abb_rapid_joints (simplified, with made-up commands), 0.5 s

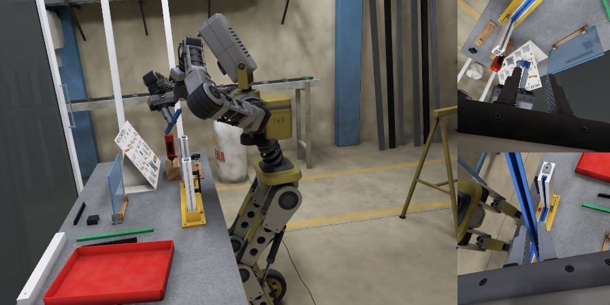R joints 96 34 -73 101 -51 82 -47, 354 -11 1102, -32 56 -77, 87 49 0, 13. L joints 119 47 -62 120 121 -93 31, 303 97 1211, 28 -41 -87, 82 58 -1, 36. Torso joints 379. Base. Camera 282 1525 1436, -9 -95 -31, -99 12 -8
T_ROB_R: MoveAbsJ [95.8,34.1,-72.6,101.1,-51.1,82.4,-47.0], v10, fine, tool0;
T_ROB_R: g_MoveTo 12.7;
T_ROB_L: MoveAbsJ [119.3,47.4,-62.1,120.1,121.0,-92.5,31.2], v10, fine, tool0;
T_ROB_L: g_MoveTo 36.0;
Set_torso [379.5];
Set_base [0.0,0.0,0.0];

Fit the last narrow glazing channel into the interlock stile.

T_ROB_R: MoveAbsJ [95.7,33.3,-72.5,100.7,-51.2,82.2,-47.1], v10, fine, tool0;
T_ROB_R: g_MoveTo 0.0;
T_ROB_L: MoveAbsJ [118.5,45.6,-61.0,118.8,121.6,-92.1,27.3], v30, fine, tool0;
